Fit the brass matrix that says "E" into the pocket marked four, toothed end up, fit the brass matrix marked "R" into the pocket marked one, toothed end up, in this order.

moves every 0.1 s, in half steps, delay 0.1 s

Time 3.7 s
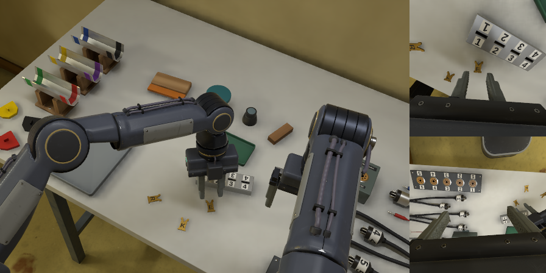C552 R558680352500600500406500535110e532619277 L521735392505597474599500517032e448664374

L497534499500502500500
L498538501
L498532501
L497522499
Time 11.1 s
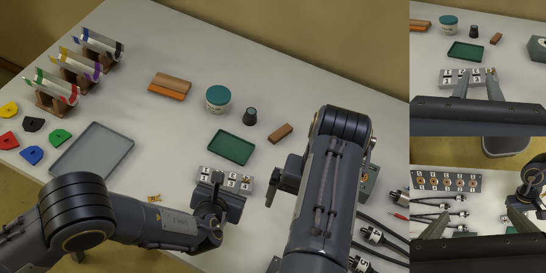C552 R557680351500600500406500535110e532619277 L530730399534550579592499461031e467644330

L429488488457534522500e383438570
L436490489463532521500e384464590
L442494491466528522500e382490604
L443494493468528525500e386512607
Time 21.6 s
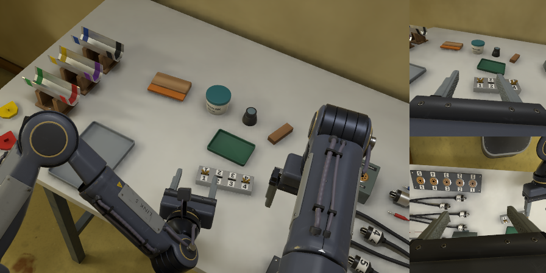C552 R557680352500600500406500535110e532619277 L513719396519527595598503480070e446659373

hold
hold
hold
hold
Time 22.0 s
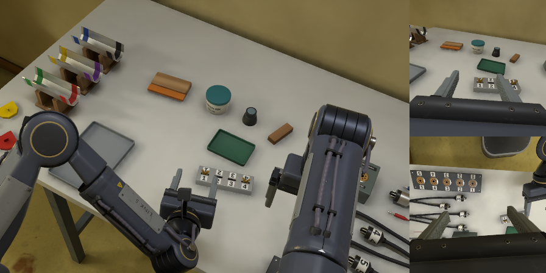C552 R557680351500600500406500535110e532619277 L513719396518526595598503480070e446659373

hold
hold
hold
hold
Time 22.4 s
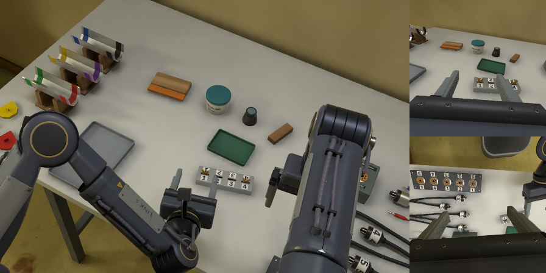C552 R557680351500600500406500535110e532619277 L513719396518526595598503480070e446659373

done
